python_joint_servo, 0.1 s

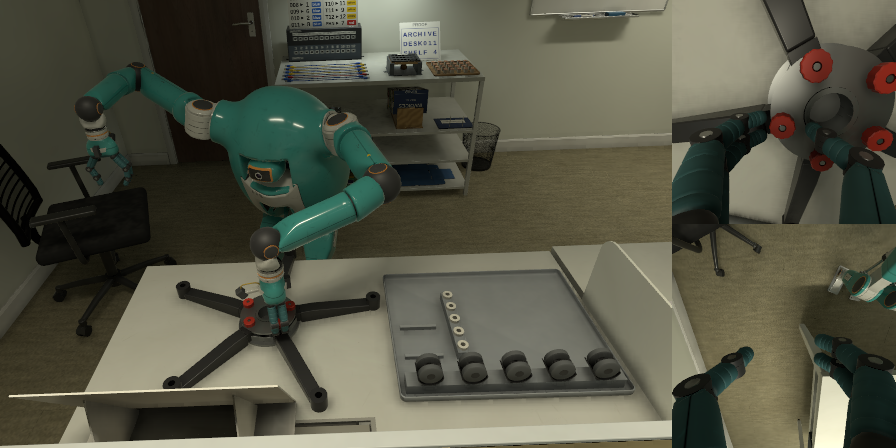R joints 114 138 -85 130 107 -87 -94, 284 -472 193, 1 0 -100, -35 94 0, 67, tips 0 -43 145, 12 41 147, -12 42 147. L joints 106 62 -82 87 -87 78 -97, 579 212 57, 1 -1 -100, -82 -57 0, 42, tips 0 32 146, 12 -27 147, -12 -27 147. Torso joints 378. Base. Camera 1268 614 872, -78 -27 -56, -31 95 -3
right.servo_j([1.997, 2.408, -1.486, 2.262, 1.875, -1.527, -1.637])
right.gripper.move(0.067)
right.move_thumb(0.000, -0.043, 0.145)
right.move_index(0.012, 0.041, 0.147)
right.move_middle(-0.012, 0.042, 0.147)
left.servo_j([1.850, 1.085, -1.432, 1.515, -1.518, 1.367, -1.693])
left.gripper.move(0.042)
left.move_thumb(0.000, 0.032, 0.146)
left.move_index(0.012, -0.027, 0.147)
left.move_middle(-0.012, -0.027, 0.147)
torso.move(0.378)
base.move(0.000, 0.000, 0.000)

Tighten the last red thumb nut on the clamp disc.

right.move_index(0.012, 0.042, 0.147)
left.servo_j([1.854, 1.086, -1.431, 1.516, -1.517, 1.370, -1.690])
left.gripper.move(0.044)
left.move_thumb(0.000, 0.034, 0.146)
left.move_index(0.012, -0.026, 0.147)
left.move_middle(-0.012, -0.026, 0.147)
base.move(0.000, 0.000, 0.001)
